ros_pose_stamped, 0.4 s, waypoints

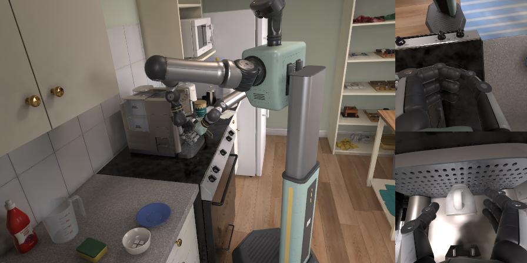R 549 119 71, 67 27 -70, -37 93 0, 88, tips 0 -54 145, 23 52 147, 0 52 147, -23 52 147. L 368 313 196, -25 -4 -97, -24 97 2, 0, tips 0 0 145, 23 -11 108, 0 -11 109, -23 -11 108. Base. Camera -552 1174 790, 64 -65 -41, -74 -67 -9
right_pose: {position: {x: 0.5493, y: 0.1194, z: 0.0710}, orientation: {x: -0.176, y: 0.904, z: 0.073, w: 0.383}}
right_gripper: {position: 0.0882}
right_thumb: {thumb_x: 0.0000, thumb_y: -0.0538, thumb_z: 0.1452}
right_index: {index_x: 0.0230, index_y: 0.0515, index_z: 0.1466}
right_middle: {middle_x: 0.0000, middle_y: 0.0521, middle_z: 0.1469}
right_ring: {ring_x: -0.0230, ring_y: 0.0516, ring_z: 0.1468}
left_pose: {position: {x: 0.3680, y: 0.3127, z: 0.1963}, orientation: {x: 0.119, y: -0.985, z: 0.007, w: 0.125}}
left_gripper: {position: 0.0000}
left_thumb: {thumb_x: 0.0000, thumb_y: -0.0001, thumb_z: 0.1453}
left_index: {index_x: 0.0230, index_y: -0.0107, index_z: 0.1084}
left_middle: {middle_x: 0.0000, middle_y: -0.0112, middle_z: 0.1086}
left_ring: {ring_x: -0.0230, ring_y: -0.0111, ring_z: 0.1083}
base: {forward: 0.0000, left: 0.0000, turn_left: 0.000}

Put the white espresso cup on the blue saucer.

right_pose: {position: {x: 0.5490, y: 0.1192, z: 0.0712}, orientation: {x: -0.176, y: 0.904, z: 0.073, w: 0.383}}
right_gripper: {position: 0.0761}
right_thumb: {thumb_x: 0.0000, thumb_y: -0.0458, thumb_z: 0.1452}
right_index: {index_x: 0.0230, index_y: 0.0445, index_z: 0.1466}
right_middle: {middle_x: 0.0000, middle_y: 0.0461, middle_z: 0.1469}
right_ring: {ring_x: -0.0230, ring_y: 0.0456, ring_z: 0.1468}
left_pose: {position: {x: 0.3680, y: 0.3129, z: 0.1963}, orientation: {x: 0.119, y: -0.985, z: 0.007, w: 0.126}}
left_thumb: {thumb_x: 0.0000, thumb_y: -0.0005, thumb_z: 0.1453}
left_index: {index_x: 0.0230, index_y: -0.0110, index_z: 0.1088}
left_middle: {middle_x: 0.0000, middle_y: -0.0118, middle_z: 0.1084}
left_ring: {ring_x: -0.0230, ring_y: -0.0115, ring_z: 0.1088}
base: {forward: -0.0001, left: 0.0001, turn_left: 0.000}
